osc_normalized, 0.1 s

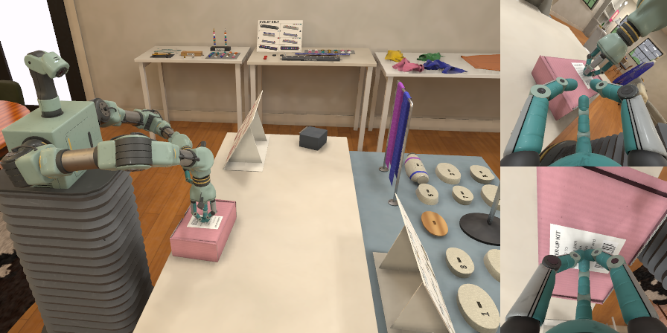R 520 -20 94, 0 0 -100, -94 35 0, 0, tips 0 -5 146, 6 4 146, -6 4 146. L 459 158 155, 51 -84 -18, -19 -32 93, 24, tips 0 20 147, 17 -10 146, -18 -10 147. Base. Camera 843 -1144 942, -12 87 -48, 99 13 -2

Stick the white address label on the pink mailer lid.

[-0.006, -0.001, -0.004, 0.000, 0.000, 0.000, 0.99, 0.000, -0.037, 0.019, 0.045, 0.024, 0.032, -0.048, 0.026, 0.031, -0.003, -0.001, 0.002, 0.000, 0.000, 0.000, 0.66, 0.000, 0.000, 0.000, 0.000, 0.000, 0.000, 0.000, 0.000, 0.000, 0.000, 0.000, 0.000]
